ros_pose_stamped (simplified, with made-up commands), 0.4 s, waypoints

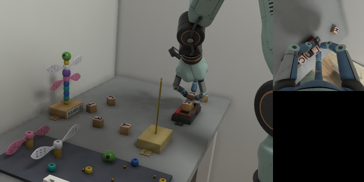R 262 -293 63, 5 -50 -86, -84 -49 24, 21, tips 0 -19 146, 12 7 143, -19 11 146. Base. Camera -33 668 407, 43 -84 -34, -87 -48 7
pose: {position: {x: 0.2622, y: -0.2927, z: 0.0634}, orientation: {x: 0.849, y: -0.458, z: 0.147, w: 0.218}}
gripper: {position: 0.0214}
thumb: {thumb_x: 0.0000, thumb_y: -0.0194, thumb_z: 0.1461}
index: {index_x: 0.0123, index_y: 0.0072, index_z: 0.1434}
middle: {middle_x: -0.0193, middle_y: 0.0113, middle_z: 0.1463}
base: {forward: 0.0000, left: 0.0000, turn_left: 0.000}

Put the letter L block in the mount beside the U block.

pose: {position: {x: 0.2595, y: -0.2926, z: 0.0587}, orientation: {x: 0.856, y: -0.445, z: 0.141, w: 0.225}}
gripper: {position: 0.0061}
thumb: {thumb_x: 0.0000, thumb_y: -0.0142, thumb_z: 0.1440}
index: {index_x: 0.0125, index_y: 0.0074, index_z: 0.1428}
middle: {middle_x: -0.0143, middle_y: 0.0041, middle_z: 0.1432}
base: {forward: 0.0000, left: -0.0001, turn_left: 0.000}
